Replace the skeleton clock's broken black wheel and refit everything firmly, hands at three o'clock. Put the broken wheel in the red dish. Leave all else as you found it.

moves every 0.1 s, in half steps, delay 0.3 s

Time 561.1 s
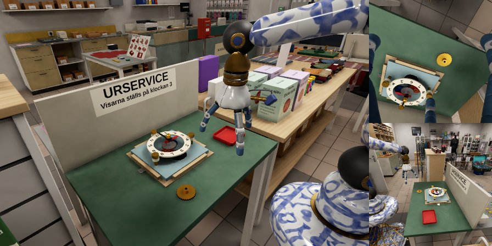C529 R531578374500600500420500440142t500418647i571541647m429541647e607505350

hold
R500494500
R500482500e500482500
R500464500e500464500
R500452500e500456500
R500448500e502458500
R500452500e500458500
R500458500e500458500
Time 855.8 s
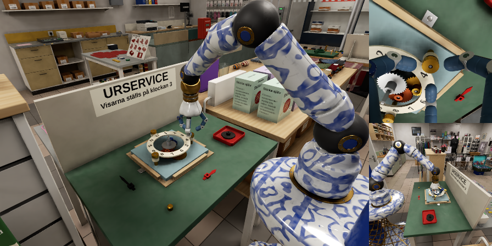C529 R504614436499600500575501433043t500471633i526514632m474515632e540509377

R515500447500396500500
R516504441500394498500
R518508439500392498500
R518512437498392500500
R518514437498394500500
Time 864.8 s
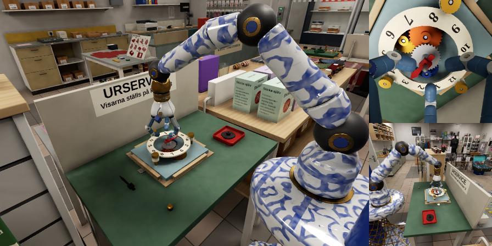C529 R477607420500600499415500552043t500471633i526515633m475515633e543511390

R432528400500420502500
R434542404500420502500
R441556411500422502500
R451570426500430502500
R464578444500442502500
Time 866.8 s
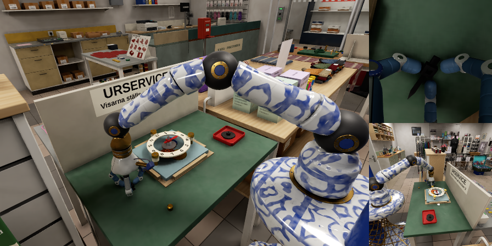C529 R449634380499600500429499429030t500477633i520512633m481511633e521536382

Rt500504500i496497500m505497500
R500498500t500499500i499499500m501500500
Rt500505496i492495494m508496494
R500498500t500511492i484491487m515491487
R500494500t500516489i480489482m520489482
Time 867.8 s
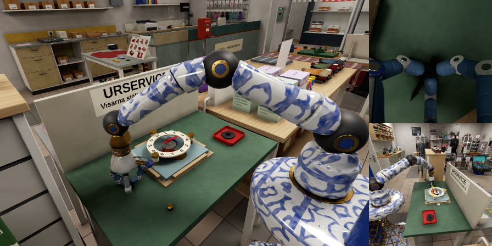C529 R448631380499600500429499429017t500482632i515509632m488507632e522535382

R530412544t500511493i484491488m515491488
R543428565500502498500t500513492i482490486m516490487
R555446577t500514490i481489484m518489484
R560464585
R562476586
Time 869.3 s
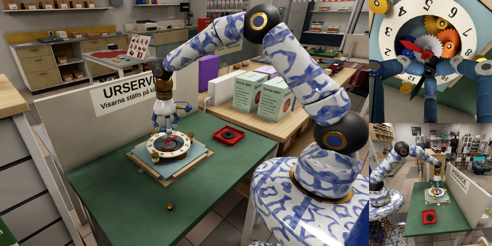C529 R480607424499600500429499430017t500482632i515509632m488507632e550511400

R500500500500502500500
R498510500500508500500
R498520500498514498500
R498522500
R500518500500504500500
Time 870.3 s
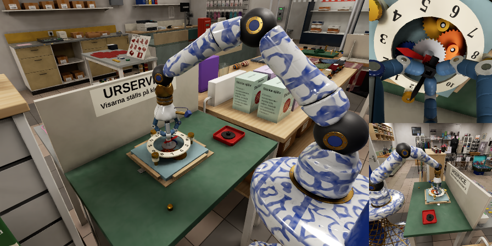C529 R480612425499600499424499435017t500482632i515509632m488507632e548513401

Rt500514491i481488484m518489485
hold
R502512500
R502518500
R502520500
R502520500
R502518500
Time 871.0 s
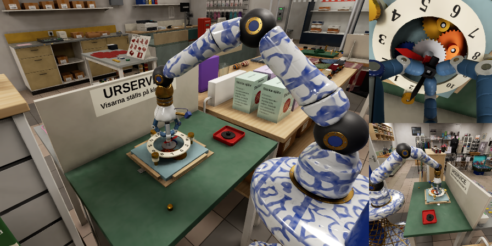C529 R480613425499600499424499435017t500482631i515509632m488507632e547513401

R502516500
R502512500
hold
hold
R502506500t500507496i490493493m510494493
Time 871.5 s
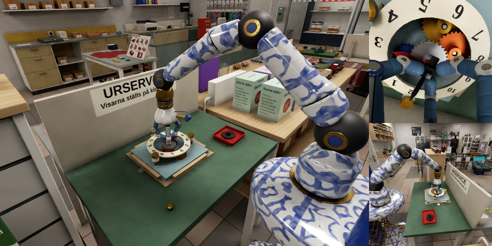C529 R480616425499600499424499435017t500482631i515509632m487507632e547515401

R502500500t500500501i499500500m501500500
Rt500499500i501500500m499500500
Rt500498500i501501500m499501500
R500500500t500497500i502501500m499501500
Rt500497500i502501500m498501500
Rt500492500i508504500m490506500
R500496500t500494500m490506500
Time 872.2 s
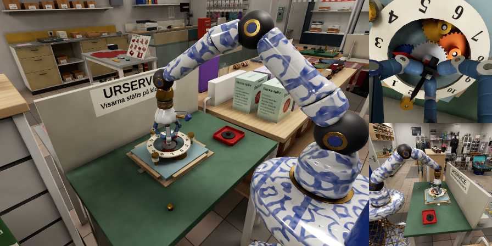C529 R480616425499600499424499435021t500480632i516510632m486508632e547514401

R500480500
R500462498500502500500t500499501
R500460488500510500500t500499501
R502468471500520500500
R506484439500530500500
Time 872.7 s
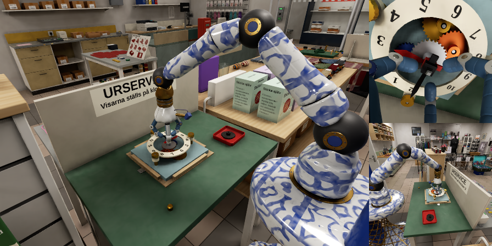C529 R480613425499600499424499435039t500473632i524514632m476514632e547514401

R507498408500540500500
R506510386498544500500
R507518378498546498500
R511524375500544498500
R511530373500544500500
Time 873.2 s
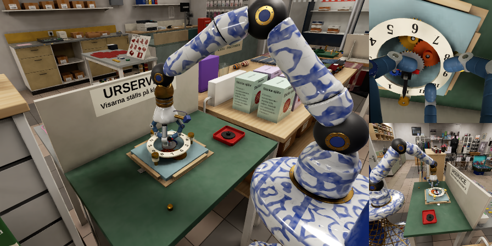C529 R481608409498600500410499457040t500472633i524514632m475514632e549507393

R509536376498544500500
R510540380498544498500
R509548388500544498500
R508552400500542500500
R507550432498532500500
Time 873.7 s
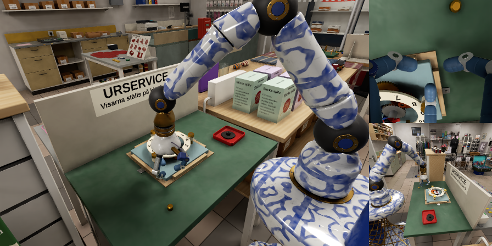C529 R484615379499600500400499493040t500472633i524514632m475514632e547503376

R505540465498522500500
R500524488500512500500
hold
hold
hold
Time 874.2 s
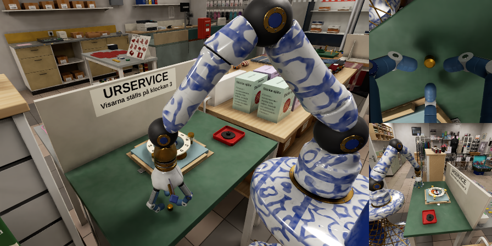C529 R486629357499600499404500527040t500472633i524514632m475514632e540507365

hold
R504508501498500502500t500504500i498499501m502499501
R506518503t500506500i496498501m504498501
R504522501i496498500m504498500
R500522502t500503500i495497500m505497500
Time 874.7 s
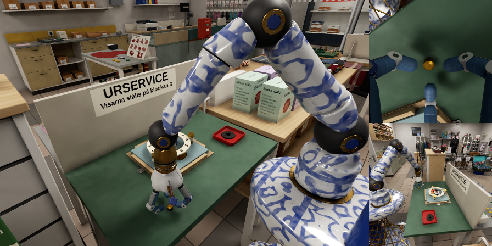C529 R486629357499600499404499527040t500472633i524514632m475514632e539507364

R500514500t500503500i495497500m505497500
Rm505497500
Rt500503500i495497500m505497500
Rt500503500i495497500m505497500
Rt500504500i495497500m505497500
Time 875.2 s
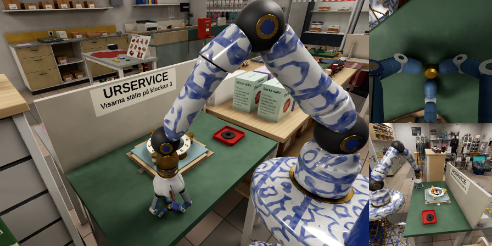C529 R486634357499600499404499528026t500479633i518510633m482511633e537509365

Rt500504500i495497500m505497500
Rt500504499i499500499m501500499
R500498500t500502498i496498497m504498497
Rt500507495i488494491m512494491
R500498500t500511492i482490485m518490485
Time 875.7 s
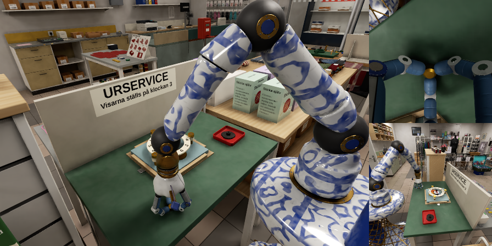C529 R486634357498600499404499528015t500483633i513507634m487507634e537509364

Rt500513491i481489484m519489484
R500496502
R501482504500498500500
R500468512500494500500
R497454539500488500500
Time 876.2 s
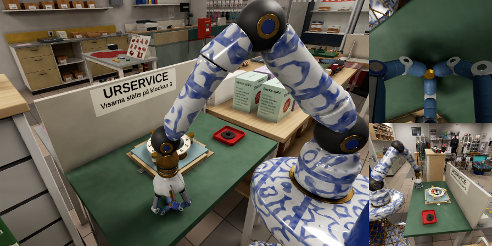C529 R486634357498600499404499528012t500485632i511507632m488507632e537509364

R493446570500482500500
R493448592500480500500
R494452600500480500500
R492456604500480500500
R492458604500480500500
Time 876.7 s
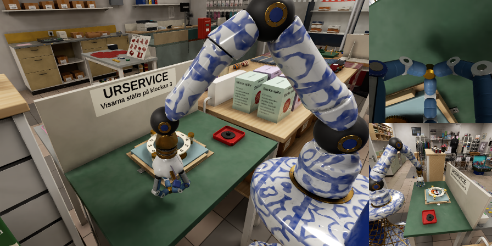C529 R485623368498600499402498517012t500485632i511507632m488507632e543505369

R493462606502480500500
R493466606502480500500
R493470606502480500500
R493472606500480500500
R492478602500478500500
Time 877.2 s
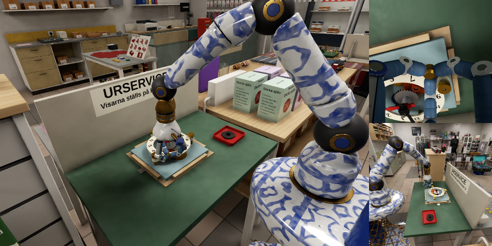C529 R483612396498600499400498498012t500485632i511507632m488507632e549503382

R493486594502480500500
R495498565502484500500
R497506539502486500500
R498506516
hold
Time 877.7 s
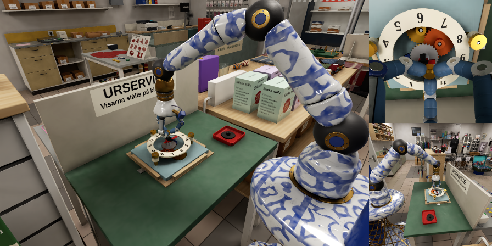C529 R481606422499600499402499480012t500485632i511507632m488507632e549508395

R500498500500500502500
R500498500
hold
R500502498t500514490i481489483m521489482
R500512498i480488482m522488481
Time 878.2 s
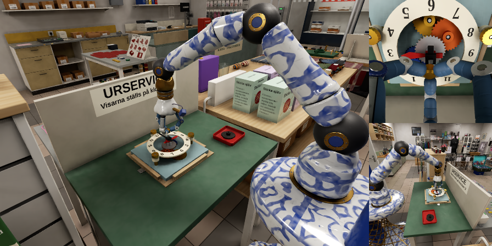C529 R481607426498600499403498475012t500485632i511507632m488507632e548510397

R500520498502500498500t500515490
R500520500
R500514500
R500512500
R500510500
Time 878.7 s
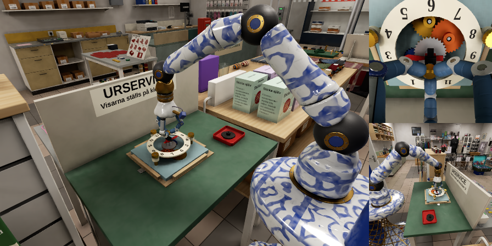C529 R481609425499600499403499475012t500485632i512506632m488507632e547511398

R500508500
hold
hold
R500506502t500517487i476487477m524486476
R500512502t500518486i475486476m524486475
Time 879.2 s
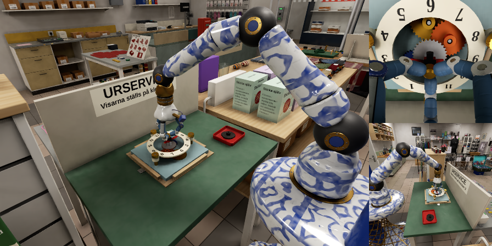C529 R480612425499600500403499475012t500485632i512506632m489507632e546512398

R500518502
R500522500
R500526502
R500530502i475486476
R500530502
R500530502
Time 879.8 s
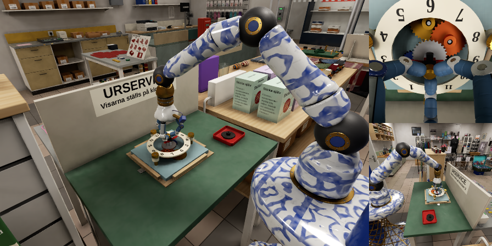C529 R480613425499600500403499475012t500485631i512506632m489507632e546513398

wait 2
R500520502
R500512502
R500504502
R500496502
R500496502
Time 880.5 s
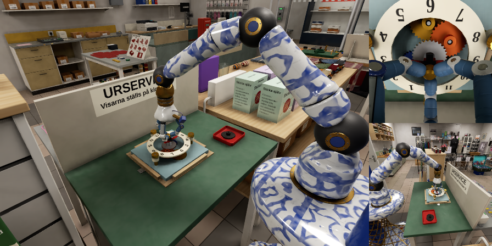C529 R480613425499600500403499475013t500484630i512506631m488507631e546513398

R500496502
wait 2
R500498502t500510493i485492489m514492489
R500500502t500500499i499500500m501500500
Rt500499500i501500500m499500500
Rt500498500i501501500m498501500
Rt500498500i501501500
Rt500497500i501501500m498501500
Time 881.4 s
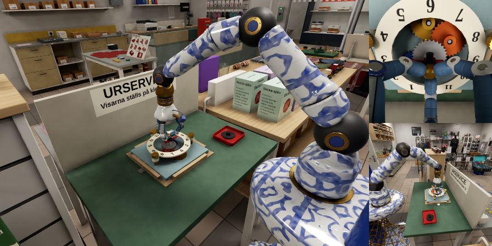C529 R480613425499600500403499475012t500484631i512506632m489507632e546512398

Rt500492500i508505499m492504500
R500496500t500487502i514509499m487507500
R500478500t500486505i517511504m484509505
R500460500t500485511i516510512m483510512
R504450499t500484512i512507512m485508512
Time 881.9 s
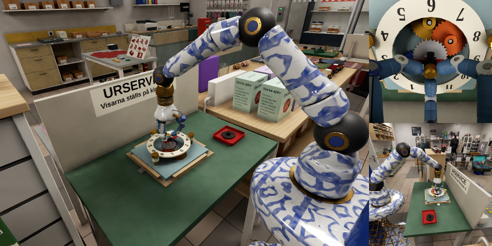C529 R481613425499600500403499475022t500479632i516509632m485509632e546513398

R512446496t500482509i514508510m484509509
R535442489498500500500t500485504i513507505m487508504
R560440484t500491501i509505502
R578438479
R587438476t500498500m498501500
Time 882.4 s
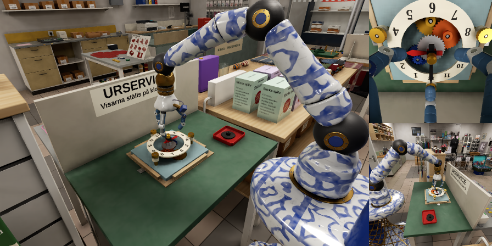C529 R482601425499600500403499475081t500451646i542524646m458524646e550508396

R591438473
R593440473t500499500
R595444473
R597446472
R597450472
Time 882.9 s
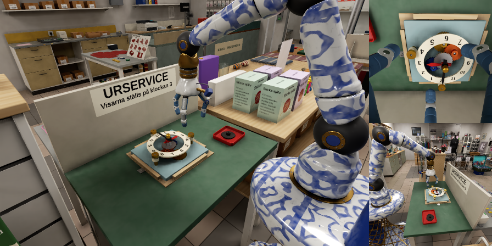C529 R504585419498600500403498475095t500444647i548528647m452528647e569494385

R591456475
R572472480
R551490487
R525500494
R508500499
